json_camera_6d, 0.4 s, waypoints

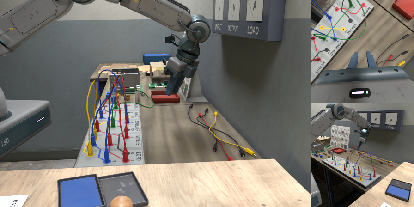R 56 -43 1038, -31 80 51, 66 -21 73, 26. Base. Camera 354, -1 -96 -26
{"arm": {"position": [0.056, -0.043, 1.038], "rotation": [-0.688, -0.561, 0.461, 0.655, -0.205, 0.727], "gripper": 0.026}, "base": [0.000, 0.000, 0.000]}

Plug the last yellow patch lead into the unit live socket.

{"arm": {"position": [0.081, -0.044, 1.062], "rotation": [-0.218, -0.784, 0.581, 0.965, -0.085, 0.248], "gripper": 0.026}, "base": [0.000, 0.000, 0.000]}
